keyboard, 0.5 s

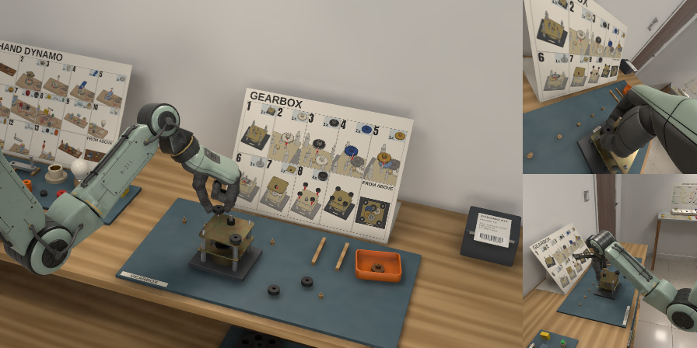R -54 961 1400, 2 100 0, 100 -2 9, 10, tips 19 36 148, 21 75 150, 8 54 76, -14 51 68. Camera 1944, 2 53 85, 100 -4 0

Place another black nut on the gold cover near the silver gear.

> d1 f1 s1 e14 x10
